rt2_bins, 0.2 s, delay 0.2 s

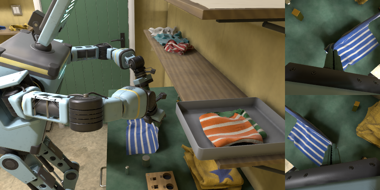R 580 -157 973, 33 35 -88, 73 -69 0, 2. L 581 129 967, 32 -35 -88, -74 -68 0, 2. Base. Camera 413 -1032 1600, 10 88 -47, 99 -11 0

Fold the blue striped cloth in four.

0 139 127 116 132 125 126 253 139 128 115 125 123 129 251 128 128 128
